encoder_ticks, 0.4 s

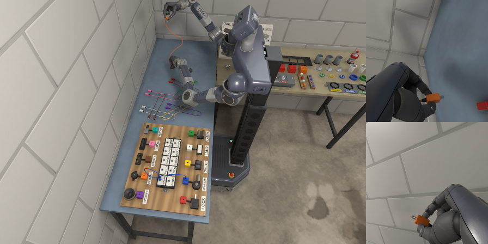R joints 66 77 -35 71 120 -75 9, 524 -337 517, 17 89 -42, 89 4 45, 3, tips 16 33 124, 16 58 125, 6 45 63, -10 43 56, -22 42 51. L joints -28 59 -55 52 35 -35 -32, 508 -329 123, 57 -20 -80, 8 98 -19, 2, tips 15 -34 124, 16 -57 125, 6 -45 62, -10 -43 56, -22 -42 51. Torso joints 649. Base. Camera 239 1108 1289, 8 -61 -79, -99 -12 0
2801,2929,1653,2858,3412,1192,2152,3,16,33,124,16,58,125,6,45,63,-10,43,56,-22,42,51,1732,2714,1426,2637,2446,1644,1687,2,15,-34,124,16,-57,125,6,-45,62,-10,-43,56,-22,-42,51,649,0,0,2048

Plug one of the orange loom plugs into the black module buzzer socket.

2713,2909,1630,2673,3375,1104,1785,0,17,47,119,18,44,120,6,45,63,-11,43,55,-21,41,51,1838,2732,1552,2675,2897,1550,1431,0,17,-52,118,19,-40,118,6,-45,62,-10,-44,55,-21,-41,51,649,0,0,2048
